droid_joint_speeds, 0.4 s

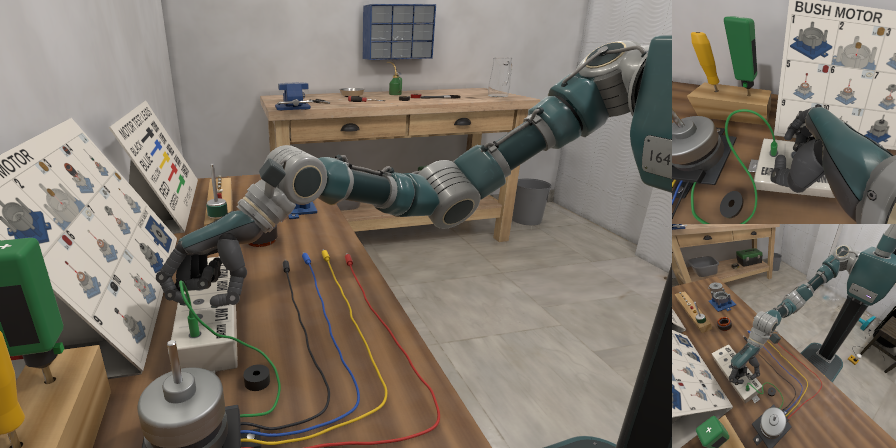R joints 51 13 -24 65 24 -58 46, 783 -86 894, 25 46 -85, 94 -33 10, 14, tips 18 27 107, 18 68 108, 6 43 69, -10 42 60, -22 40 54. Torso joints 647. Base. Camera 773 449 1222, -29 -88 -38, -95 32 -1

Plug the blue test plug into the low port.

[-0.03, 0.33, -0.16, 0.46, 0.06, -0.34, -0.44, 0.85, 0.000, 0.002, -0.003, 0.000, 0.000, 0.000, 0.000, 0.000, 0.009, 0.000, 0.001, 0.003, -0.002, 0.001, 0.002, 0.000, 0.000, 0.000, 0.000]
